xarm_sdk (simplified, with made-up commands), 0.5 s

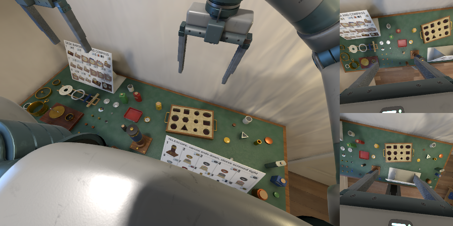R 439 30 528, 0 0 -100, 0 -100 0, 128. L 406 495 547, 0 0 -100, 0 -100 0, 128. Base. Camera 117 23 813, 47 17 -87, 34 -94 0
right.set_servo_cartesian([439.0, 29.6, 527.7, -179.9, 0.0, 0.0])
right.set_gripper_position(850)
left.set_servo_cartesian([405.5, 494.8, 546.9, -179.9, 0.0, -0.1])
left.set_gripper_position(850)
base.move(0.0, 0.0, 0.0)

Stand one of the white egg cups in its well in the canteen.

right.set_servo_cartesian([441.0, 35.3, 526.8, -180.1, 0.1, 0.0])
left.set_servo_cartesian([407.6, 500.4, 543.9, -180.1, 0.1, 0.0])
base.move(0.1, 0.2, 0.0)
